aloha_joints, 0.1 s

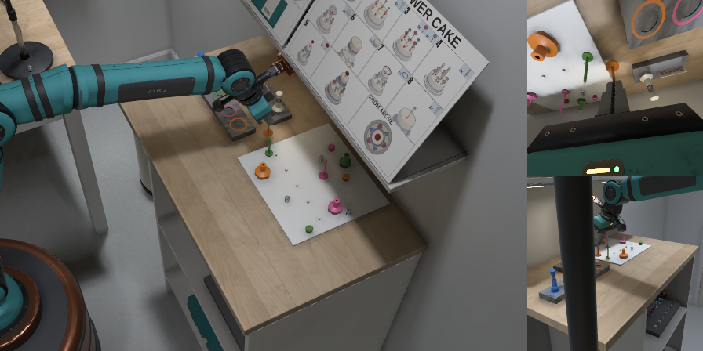R joints 6 12 90 1 51 -1, 871 -81 88, 44 -4 -90, 8 100 0, 3. Camera 226 -1099 1415, 33 52 -79, 87 -48 4
[0.102, 0.206, 1.576, 0.011, 0.894, -0.025, 0.03]

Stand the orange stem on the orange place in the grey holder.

[0.033, 0.139, 1.652, -0.026, 0.888, 0.060, 0.00]
